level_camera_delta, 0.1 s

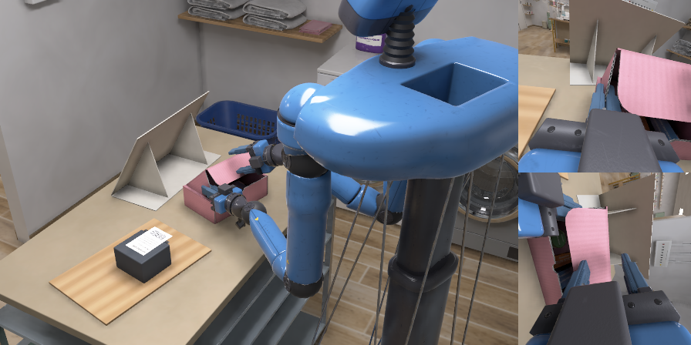R -76 977 1668, -80 39 44, -34 -92 19, 57. L -174 1057 1626, -68 9 73, 73 -2 68, 6. Base. Camera 1169, 0 52 85, 100 1 0

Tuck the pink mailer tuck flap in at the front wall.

R496506506497500494501 L500499500500500500494 B500500500
